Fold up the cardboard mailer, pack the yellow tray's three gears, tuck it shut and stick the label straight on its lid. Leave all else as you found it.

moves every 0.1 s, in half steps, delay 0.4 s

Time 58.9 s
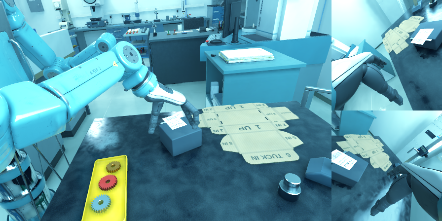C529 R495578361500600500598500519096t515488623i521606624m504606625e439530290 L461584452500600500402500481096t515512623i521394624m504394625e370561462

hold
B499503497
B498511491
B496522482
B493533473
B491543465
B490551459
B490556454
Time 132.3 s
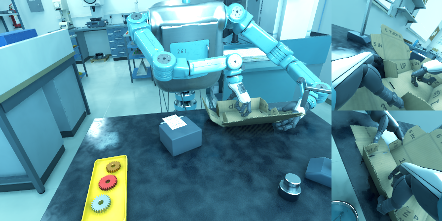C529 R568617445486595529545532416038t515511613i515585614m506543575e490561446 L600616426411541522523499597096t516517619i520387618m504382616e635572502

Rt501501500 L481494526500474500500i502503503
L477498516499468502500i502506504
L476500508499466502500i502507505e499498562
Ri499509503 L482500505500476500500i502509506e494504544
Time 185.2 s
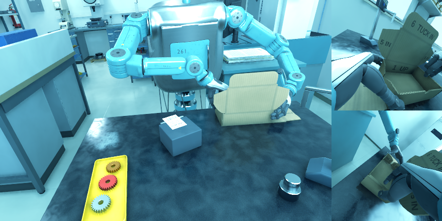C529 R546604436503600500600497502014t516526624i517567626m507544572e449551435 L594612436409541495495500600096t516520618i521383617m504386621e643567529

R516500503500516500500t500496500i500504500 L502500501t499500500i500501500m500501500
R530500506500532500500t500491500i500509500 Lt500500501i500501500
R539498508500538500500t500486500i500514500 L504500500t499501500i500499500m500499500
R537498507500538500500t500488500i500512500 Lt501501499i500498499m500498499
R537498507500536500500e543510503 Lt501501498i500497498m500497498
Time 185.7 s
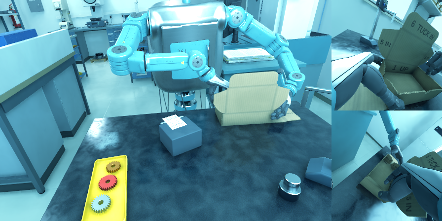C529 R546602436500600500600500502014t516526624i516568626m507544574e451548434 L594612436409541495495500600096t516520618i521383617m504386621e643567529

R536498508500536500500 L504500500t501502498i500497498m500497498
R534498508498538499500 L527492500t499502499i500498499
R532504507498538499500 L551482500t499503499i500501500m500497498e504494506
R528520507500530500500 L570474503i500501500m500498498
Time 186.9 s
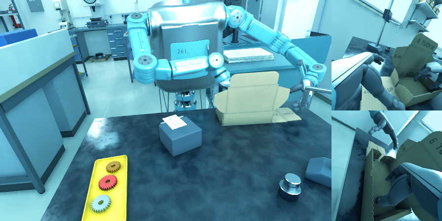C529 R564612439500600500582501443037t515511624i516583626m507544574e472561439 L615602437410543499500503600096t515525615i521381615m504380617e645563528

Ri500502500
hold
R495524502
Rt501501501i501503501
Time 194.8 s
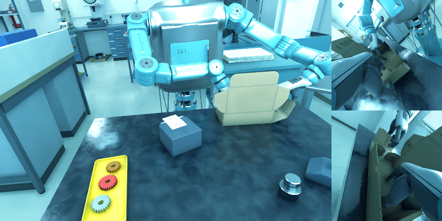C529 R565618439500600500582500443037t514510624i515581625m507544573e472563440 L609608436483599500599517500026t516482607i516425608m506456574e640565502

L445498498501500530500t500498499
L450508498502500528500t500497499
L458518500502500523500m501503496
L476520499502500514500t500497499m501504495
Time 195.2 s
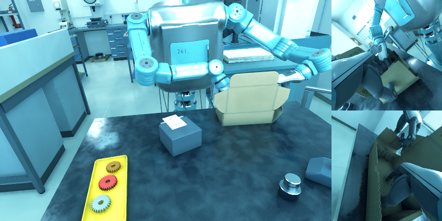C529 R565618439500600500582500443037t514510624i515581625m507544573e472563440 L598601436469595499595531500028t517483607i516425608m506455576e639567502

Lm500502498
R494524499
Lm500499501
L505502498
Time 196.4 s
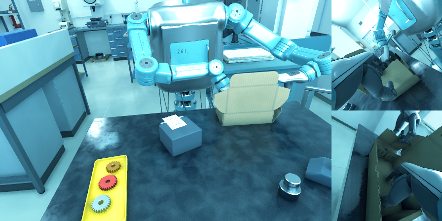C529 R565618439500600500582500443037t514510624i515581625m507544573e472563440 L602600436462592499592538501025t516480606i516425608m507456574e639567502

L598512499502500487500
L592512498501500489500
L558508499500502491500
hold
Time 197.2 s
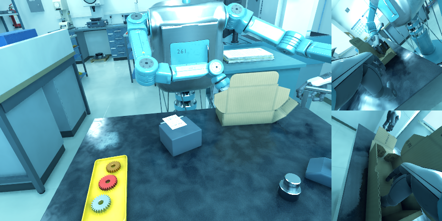C529 R565618439500600500582500443037t514510624i515581625m507544573e472563440 L638607436478598500598522501025t517481606i516425608m506457575e641558494

hold
Lt500501501i500499502
Lt501505508i499493510
Lt503515516i498482516
Lt498524516i499476514
Lt498525509i500482507
Lt498516502i501492501
Lt499507499i501495499
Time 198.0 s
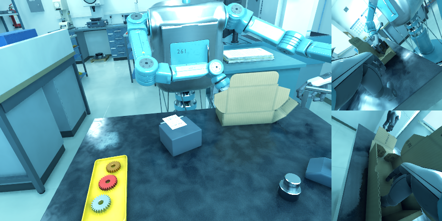C529 R565618439500600501582500443037t514510624i515581625m507544573e472563440 L639607436480598500598520500028t517483608i516422611m506457575e641558493

Lt499503499
hold
L492506498501500503500t500495501i500506501
L475514497501500507500t500488501i500512501
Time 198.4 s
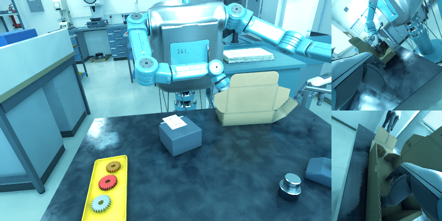C529 R565618439500600501582500443037t514510624i515581625m507544573e472563440 L639607436480598500598520500067t516509624i515398625m506457575e641558493

L465510494499500511500t500484501i500512501
L466496497498500517500t500487500i500507499
L468486498499500521500t500489500i500507499
L465484499499500524500t500488500i500510500
L462488500497498525500t500494500i500511500e498510508
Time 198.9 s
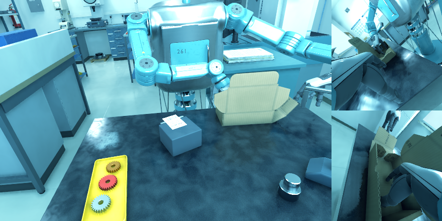C529 R565618439500600500582500443037t514510624i515581625m507544573e472563440 L636608436478597500597522501061t515507624i515403626m506457575e640559494

L462492500494498526500t500496500i500505500
L460494501492496525500t500497500i500504500
L458496500492496525500
L458500500491494527500t500501500i500501500
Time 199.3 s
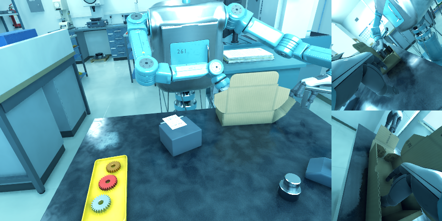C529 R565618439500600501582500443037t514510624i515581625m507544573e472563440 L628606436464593499593536500040t515491624i516414626m506457575e639562494

L458504500491494527500t500495499i500507499m501500498
L458506500491494527500t500499500i499500500m501499500
L455510501493494528500
L455512501493492528500
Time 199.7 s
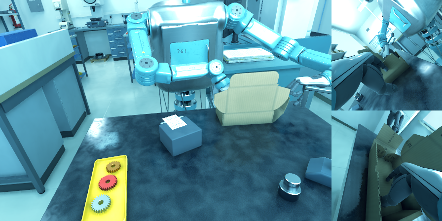C529 R565618439500600501582500443037t514510624i515581625m507544573e472563441 L619604436448585494585553500031t515486624i516422626m506457575e638566498

L456514499493492528500i500497500
L462508500494494522500
L469498500
L473490500i500498500
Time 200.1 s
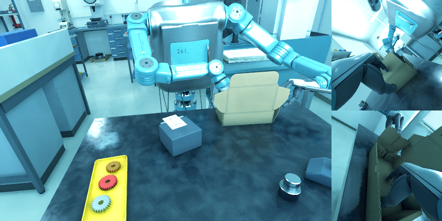C529 R565618439500600501582500443037t514510624i515581625m507544573e472563441 L610604436434574487574567500027t515484624i515425625m506457574e634573502

L476488499
L479494499503502493500
L484500497506506478500e517486502
L487506496509510469500e522478495
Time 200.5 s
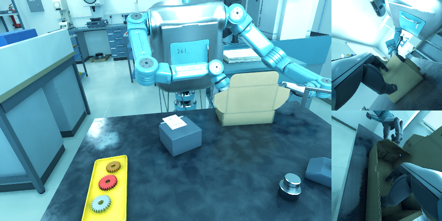C529 R565618439500600500582500443037t514510624i515581625m507544573e472563441 L600605436423561480562579500030t515485624i515422625m507456575e630579506

L491508496510510465500e520476492
L491512496510508465500i501500500e516478490
L493514497510506465500i501501500
L493516497510506465500
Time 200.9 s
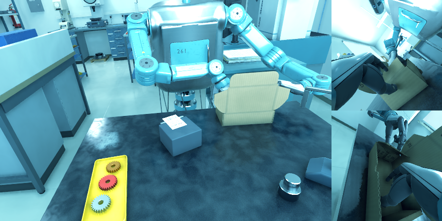C529 R565618439500600500582500443037t514510624i515581625m507544573e472563440 L596603436427566483567574500031t515485624i515421625m507456575e632578507

L491516496512506466500
L493512497510506474500i500502500
L497506496504502487500
L501504498
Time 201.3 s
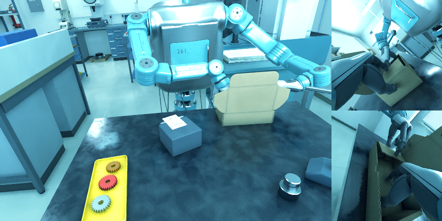C529 R565618439500600501582500443037t514510624i515581625m507544573e472563440 L594606436446584493584554500031t515485624i515420625m507456575e636573505

Li500501500
hold
Lt500499500
L501504498502500496500t500493500i500499500
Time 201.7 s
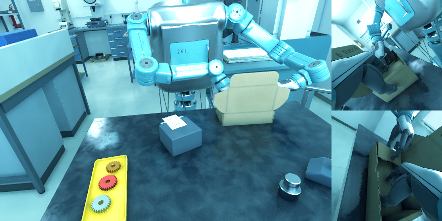C529 R565618439500600501582500443037t514510624i515581625m507544573e472563440 L594608436462593500593538500030t515485624i515422625m507456575e636571502

L500506500502500492500t500496500i500501500
L498508499499500488500t500494499i500507499m500500498
L498510499499500484500m500500497
L498512499501500480500t500495499i501508499
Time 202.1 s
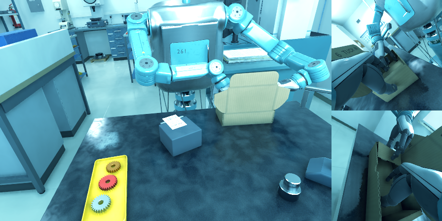C529 R565618439500600500582500443037t514510624i515581625m507544573e472563440 L594608436463593500593537500030t515484624i515422625m507456575e636571502

L498512499501500479500t500495500i501506500m500500498
L498512499501500476500
L498512499501500474500t500495499i500504500m500500499
L499508497501500480500t500494499i500504500
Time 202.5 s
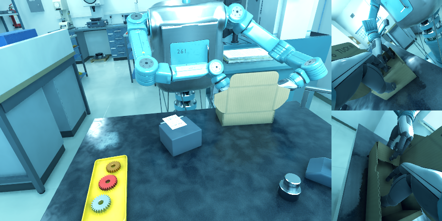C529 R565618439500600500582500443037t514510624i515581625m507544573e472563440 L594609436472596499596528500023t515479624i515426625m507456573e637570503

L499506497t501494499i500504500
Lt501493499i501505499m500500499
Lt501492499i501506499
Lt501490499i501506499m500500498
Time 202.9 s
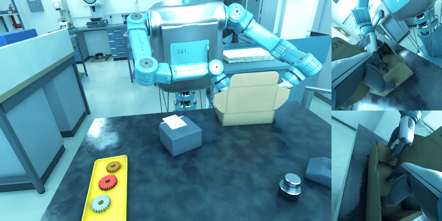C529 R565618439500600500582500443037t514510624i515581625m507544573e472563440 L594611436490599500599510501018t515476624i515430625m507456571e638568501

Lt501489498i500507499
Lt501488497i500508498
Lt501486497i501509498m500500499
L496502498501500498500t501485496i501508498m500500498
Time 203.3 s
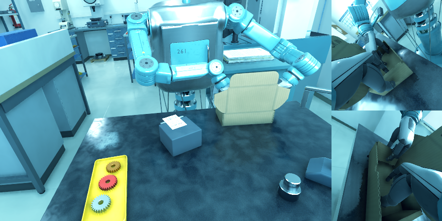C529 R565618439500600500582500443037t514510624i515581625m507544573e472563440 L594612436492600500600508501014t515474624i516433624m507456570e638568501

L496504500502500487500t501484496i501507498
L494506499500500478500t502484495i501506498
L494506499501500471500t502484495i501506498
L496508498501500471500t502483495i501507498m500500499
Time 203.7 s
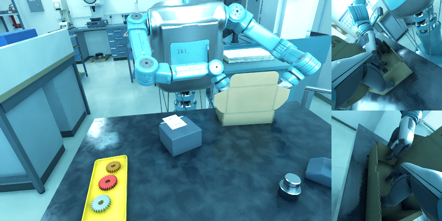C529 R565618439500600500582500443037t514510624i515581625m507544573e472563440 L595612436492600500600508501010t516472624i516438624m507456569e638568501

L496508498501500471500t502482494i501509497
L496508498501500474500t502481494i501511497
L498508499502500483500t502480493i501512496m500500499
Lt503479493i502513496
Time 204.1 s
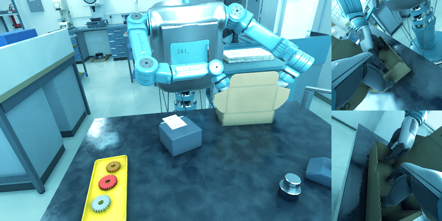C529 R565618439500600500582500443037t514510624i515581625m507544573e472563440 L595612436510600500599490501006t516470623i517441623m507456567e638567499

Lt503477492i502513495m500499499
Lt503477492i503514495m500499499
Lt503476491i503515495m500499498
L501506498501502498500t502480493i502512496
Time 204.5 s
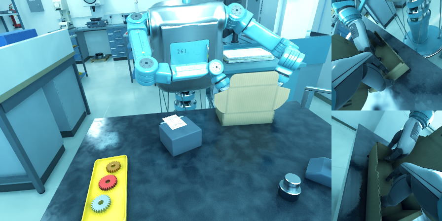C529 R565618439500600501582500443037t514510624i515581625m507544573e472563440 L595613436525597500597475501004t516468623i516442623m507456566e637566496

L504506500501502494500t502485495i500508497
L508506502502500496500t501488496i500506498
L511502501501500512500t501491497i500504499
L512498499500500527500t502493498i501504499
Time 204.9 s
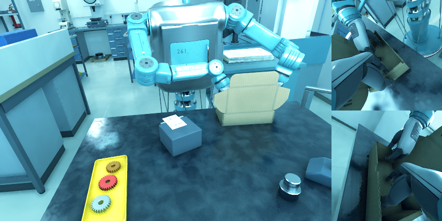C529 R565618439500600500582500443037t514510624i515581625m507544573e472563440 L596613436525597500597475501003t516467623i517442623m507455564e637566496

L512492499500500536500
L512488499500500538500t502495499i501505499
L510488498500500538500
L510492498500500538500t500497499i500507498
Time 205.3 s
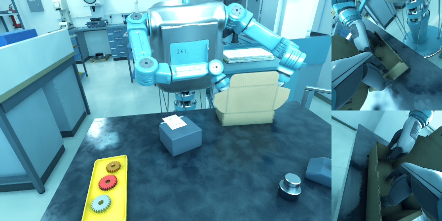C529 R565618439500600501582500443037t514510624i515581625m507544573e472563440 L596613436521598500598479500003t515466623i516439624m507455563e637566497

L510496498499500539500
L510500498500500538500
L508504497499500535500t500498500
L508508497500500527500
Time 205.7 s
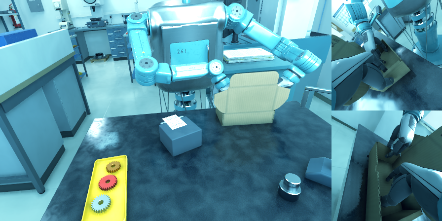C529 R565618439500600501582500443037t514510624i515581625m507544573e472563440 L597611436494600500600506500002t517464623i516438625m507455563e639566501

L505512498
L501516498501500498500
L501518498501500489500
L498518499500500487500i501506499
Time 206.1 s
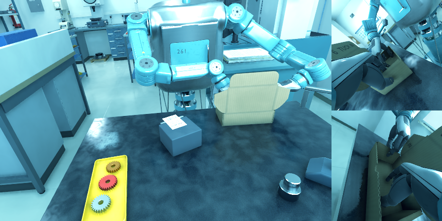C529 R565618439500600501582500443037t514510624i515581625m507544573e472563440 L597611436468595499595532500002t517464623i515438625m507455563e638569503

L500520500501500485500
L500522500502500486500t499498500
L500524500502500486500t499499500
L500526500503500490500t499500500i500504499
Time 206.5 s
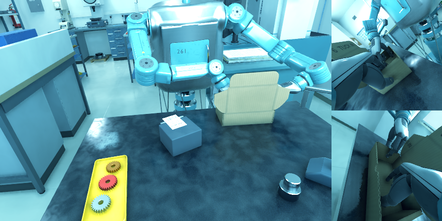C529 R565618439500600500582500443037t514510624i515581625m507544573e472563440 L597612436468595499595532500002t517464623i515438625m507455563e637570502

Lt499501500i500502500m499501503
Lm499502505
Lt499501500i500500501m500502506
Lm500502507
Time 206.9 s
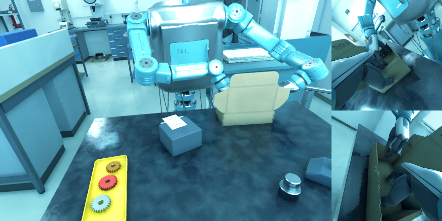C529 R564618439500600500582500443036t514511624i515582625m507544573e472563440 L597613436477597498597523500001t516464623i516440625m507454561e637569502

Lt500496499i501504498m500501507
L500524500504498495500t501488496i502513495m500500506
L500524500t502479492i504522490m500500503
L500522500505500494500t502478491i504524489m500499501
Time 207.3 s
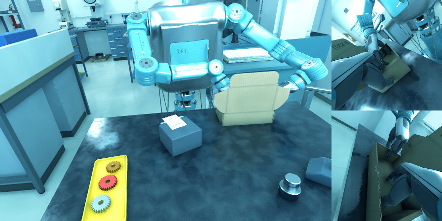C529 R564618439500600500582500443036t514511624i515582625m507544573e472563440 L597613436477597498597523500002t515465623i516440625m507456563e637569502

L500520500506502492500m500499500
L500518500504500491500
L498514499503500493500
L499512502505500494500m500500501
